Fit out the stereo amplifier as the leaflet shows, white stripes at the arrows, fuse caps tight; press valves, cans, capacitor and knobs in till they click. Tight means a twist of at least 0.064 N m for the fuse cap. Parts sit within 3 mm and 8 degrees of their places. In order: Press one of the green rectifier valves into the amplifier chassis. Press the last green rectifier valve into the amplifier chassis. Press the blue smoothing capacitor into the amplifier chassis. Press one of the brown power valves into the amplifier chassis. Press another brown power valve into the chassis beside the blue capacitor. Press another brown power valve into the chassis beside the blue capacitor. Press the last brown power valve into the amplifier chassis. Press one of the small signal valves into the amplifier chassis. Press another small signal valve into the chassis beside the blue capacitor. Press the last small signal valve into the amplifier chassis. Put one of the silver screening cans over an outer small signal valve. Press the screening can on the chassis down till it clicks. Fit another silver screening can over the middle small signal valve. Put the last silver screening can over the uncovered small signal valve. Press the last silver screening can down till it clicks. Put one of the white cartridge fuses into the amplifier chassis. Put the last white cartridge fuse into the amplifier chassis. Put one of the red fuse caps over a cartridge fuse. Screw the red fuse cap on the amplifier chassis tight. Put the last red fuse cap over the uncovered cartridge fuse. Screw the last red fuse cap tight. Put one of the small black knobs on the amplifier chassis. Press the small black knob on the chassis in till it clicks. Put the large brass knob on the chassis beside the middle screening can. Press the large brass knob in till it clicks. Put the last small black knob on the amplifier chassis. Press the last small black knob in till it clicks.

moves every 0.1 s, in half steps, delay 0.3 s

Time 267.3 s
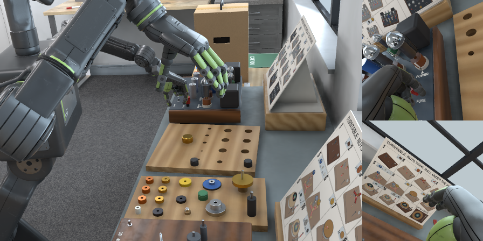C525 R501570438500600500598500478096t515488623i521606624m504606625r487607622l472604602e436564395 L484661638500600500404500473026t515483624i517428625m506457574r490460566l478461559e390589652

L526498515i498491501
L532498505500500500500i499489501
L532498492i499488501
L526498482i500491501
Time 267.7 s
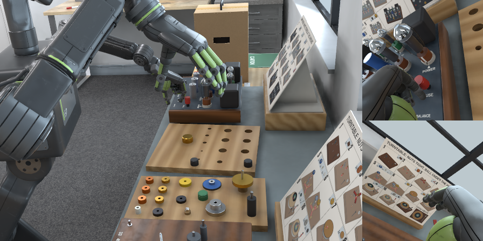C525 R500570439500600499598500478096t515488623i521606624m504606625r487607622l472604602e436564395 L484661644500600500404500472023t515483624i515432624m506457574r490460566l478461559e391589652

L517496475
L505496474
L493496477i502503500
L483498482i502504500
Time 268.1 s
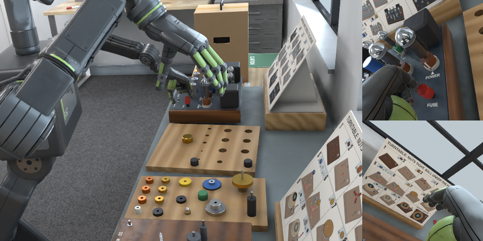C525 R501570439500600499598500478096t515488623i521606624m504606625r487607622l472604602e436564395 L489661644500600500404499471030t515483624i513419626m506457574r490460566l478461559e395590653

L477498487i501506499
L474498495i500507499
L472498504i500508499
L476498514i499507500
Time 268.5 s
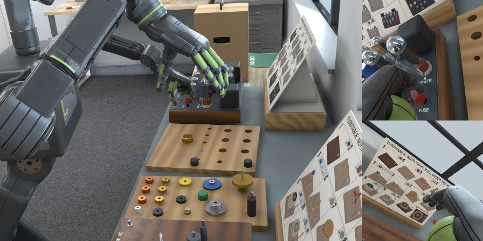C525 R501570439500600499598500478096t515488623i521606624m504606625r487607622l472604602e436564395 L489661639500600500404500472031t515483624i515417626m506457574r490460566l478461559e395590653

L483500522i499505500e481502498
L494500528i498502500e490504500
L504500528i498498500e499502502
L517498523i498495500e510500503
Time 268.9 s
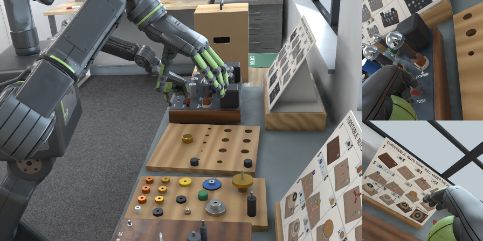C525 R501570438500600500598500478096t515488623i521606624m504606625r487607622l472604602e436564395 L484661638500600500404500473027t515483624i517425625m506457574r490460566l478461559e391589652

L525498514i498492500e520502503
L529498505i499489501e527504501
L532498495i499488501e529504502
L529496482i500490501
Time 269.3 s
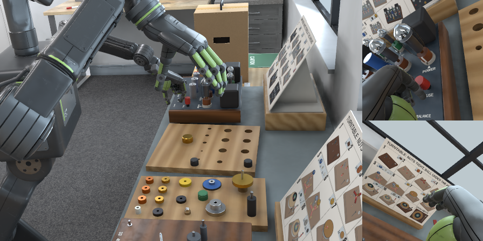C525 R500570439500600499598500478096t515488623i521606624m504606625r487607622l472604602e436564395 L484661643499600500404499472023t515483624i515433624m506457574r490460566l478461559e390590652

L518496473
L506496472
L493496477i502502500
L483496479i502504500
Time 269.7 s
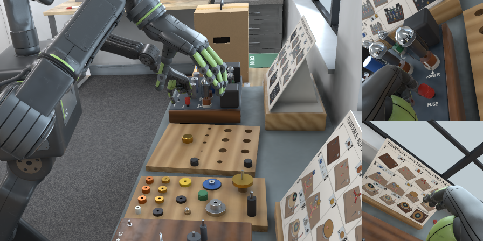C525 R501570439500600499598500478096t515488623i521606624m504606625r487607622l472604602e436564395 L490661643499600500404499471030t515483624i513419625m506457574r490460566l478461559e396590653

L477498487i501506500
L472498496i501508500
L474498505i500509500
L477498513i499507499
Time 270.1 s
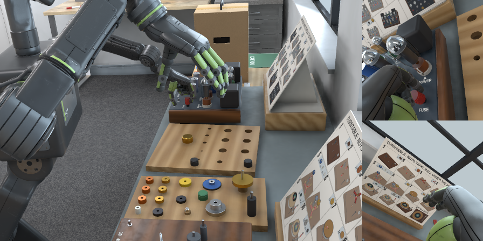C525 R501570439500600499598500478096t515488623i521606624m504606625r487607622l472604602e436564395 L489661638500600500404500472031t515483624i515416626m506457574r490460566l478461559e395590653

L484500521i499505499
L495500526i498501499
L506500528
L516500522i498495501
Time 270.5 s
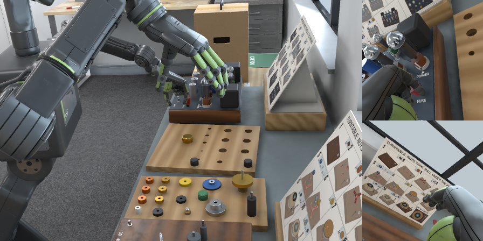C525 R501570438500600500598500478096t515488623i521606624m504606625r487607622l472604602e436564395 L484661639500600500404500473026t515483624i516427625m506457574r490460566l478461559e390589652

L519500515i498492501
L515500507i499489501
Li499488501
Li500489501
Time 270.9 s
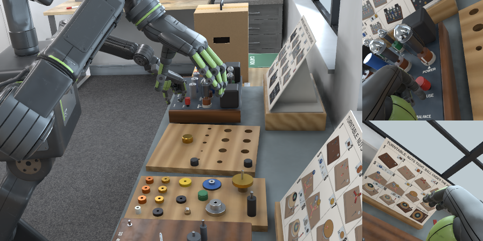C525 R500570439500600500598500478096t515488623i521606624m504606625r487607622l472604602e436564395 L484661643500600500404500472023t515483624i515433624m506457574r490460566l478461559e390589652

Li500489501
L506498495
L511498496i501494500
L515498497i502496500
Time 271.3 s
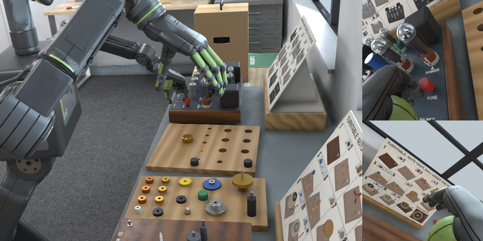C525 R501570439500600499598500478096t515488623i521606624m504606625r487607622l472604602e436564395 L485661645500600500404500471027t515483624i514424625m506457574r490460566l478461559e391589652

L515498497i502499500
L515496494i502501500
L513496493i502502500
L513494490
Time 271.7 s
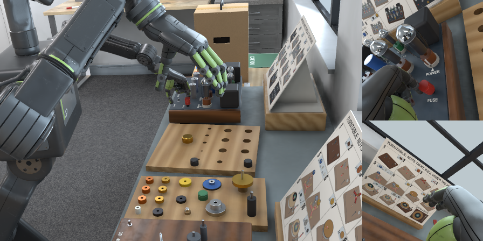C525 R501570439500600499598500478096t515488623i521606624m504606625r487607622l472604602e436564395 L487661645499600500404499471030t515483624i514418625m506457574r490460566l478461559e393590652

L510496487i501503500
L508496486i501504500
L504496485i501505500
L500496487i501506500
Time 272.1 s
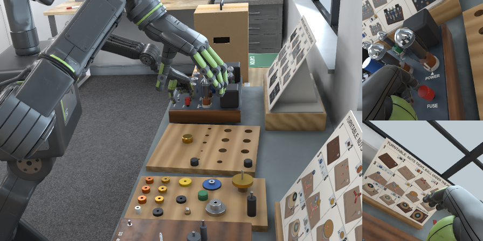C525 R501570439500600499598500478096t515488623i521606624m504606625r487607622l472604602e436564395 L489661644499600500404499472030t515483624i515419625m506457574r490460566l478461559e395590653

L497498488i500506500
L494498488i500506500
L493498487i500507500
L490498487i501508500
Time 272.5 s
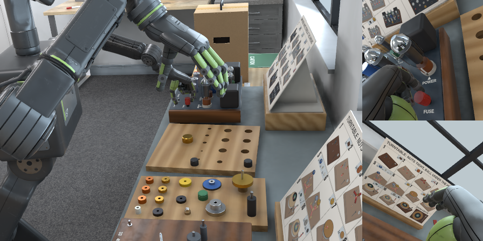C525 R501570439500600499598500478096t515488623i521606624m504606625r487607622l472604602e436564395 L491661642500600500404500472029t515483624i516420625m506457574r490460566l478461559e396590653

L487498490i500509499
L485498493
L484500495
L486500499
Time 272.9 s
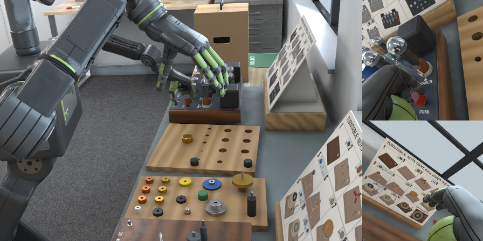C525 R501570439500600499598500478096t515488623i521606624m504606625r487607622l472604602e436564395 L490661639500600500404500472028t515483624i516422626m506457574r490460566l478461559e396590653

L487498500i500501500
L487498500i499500500
L486498502i499499500
L486500505i499498500
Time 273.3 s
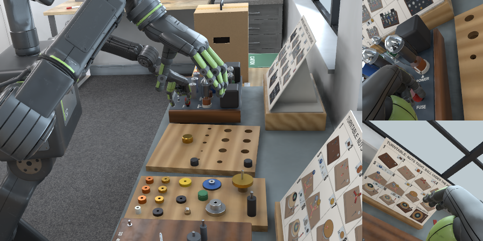C525 R501570439500600500598500478096t515488623i521606624m504606625r487607622l472604602e436564395 L488661638500600500404500472026t515483624i516428625m506457574r490460566l478461559e394590653

L487500507i499498500
L487500507i499498500
Li499497500
Li499497500
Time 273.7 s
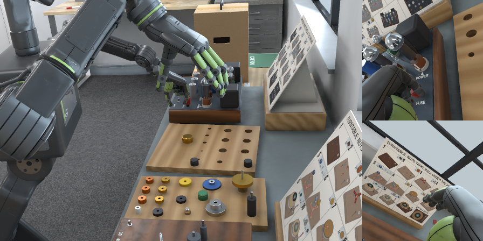C525 R501570438500600500598500478096t515488623i521606624m504606625r487607622l472604602e436564395 L485661638500600500404500472026t515483624i516427625m506457574r490460566l478461559e391589652

Li499496500
hold
L500498500500498500500i499496500
L495498494500492500500i499495500
L493498487500488500500
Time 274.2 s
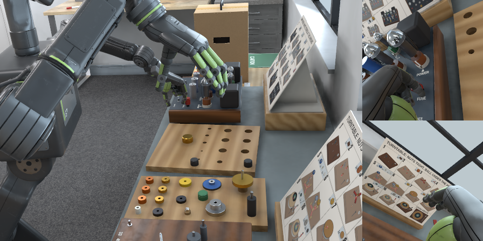C525 R501570439500600499598500478096t515488623i521606624m504606625r487607622l472604602e436564395 L484661638500600500404500472026t515483624i515426625m506457574r490460566l478461559e391589652

L496498479500488500500
L508496476500488500500i501501500
L528494484500488500500i501502500
L541494493500488500500
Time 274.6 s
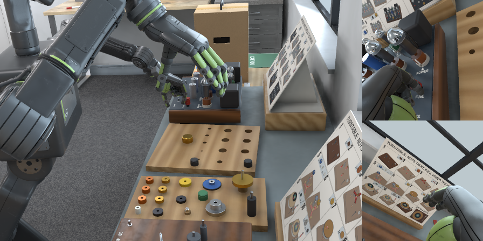C525 R501570439500600499598500478096t515488623i521606624m504606625r487607622l472604602e436564395 L483661636500600500406500466029t515483624i514421625m506457574r490460566l478461559e391589652

L544496509500488500500
L538496519500488500500i500501500
L529496528500488500500
L518494532500488500500
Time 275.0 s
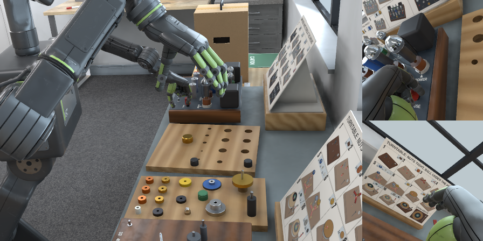C525 R501570439500600499598500478096t515488623i521606624m504606625r487607622l472604602e436564395 L489661634499600500409499458028t515483624i515423625m506457574r490460566l478461559e398591653

L506494538501486498500
L498494532501488498500
L495496516
hold
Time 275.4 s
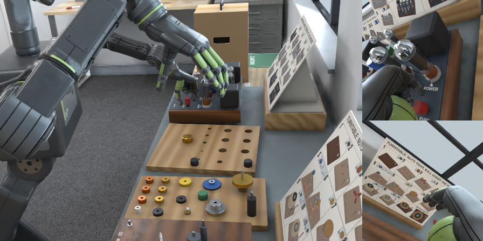C525 R501570439500600499598500478096t515488623i521606624m504606625r487607622l472604602e436564395 L495660640499600500414499450028t515483624i515424625m506457574r490460566l478461559e404591653

hold
Lt500497500i500503500
Lt500496500i500504500
Lt500496500i500504500
Lt500497500i500504500
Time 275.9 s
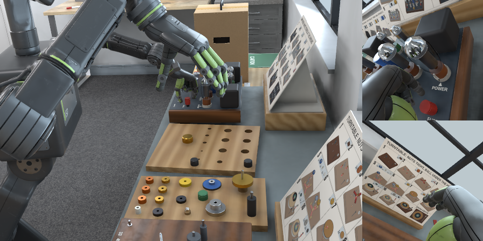C525 R501570439500600499598500478096t515488623i521606624m504606625r487607622l472604602e436564395 L495660644500600500416500446027t515482624i515424625m506457574r490460566l478461559e403591653

Lt500497500i500504500
Lt500497500i500504500
Lt500497500i500504500
Lt500497500i500504500
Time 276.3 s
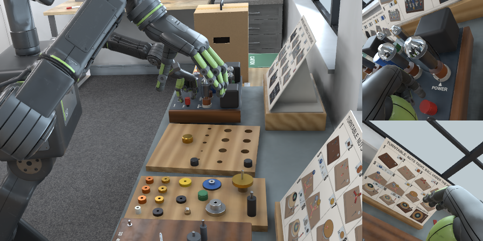C525 R501570439500600499598500478096t515488623i521606624m504606625r487607622l472604602e436564395 L495660644500600500416500446020t515478624i515429625m506457574r490460566l478461559e403591653

Lt500497500i500504500
Lt500502500i500504500
Li500504500
Lt499503500i500504500
Li500505500
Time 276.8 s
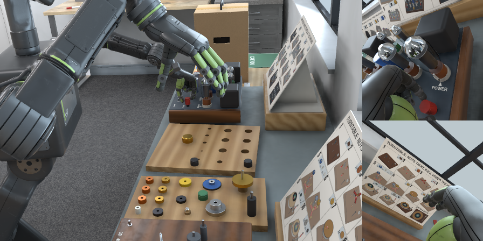C525 R501570439500600499598500478096t515488623i521606624m504606625r487607622l472604602e436564395 L495660644500600500416500446014t516474624i516435625m506457574r490460566l478461559e403591653

Lt500494499i500505498m500500499
Lt501484497i502513495m500500497r500499498l501500498
Lt502476493i504522490r500500497
Lt502477492i504525489m500500497r500500497l501500497
Lt503477492i505525489m500500497r500500497
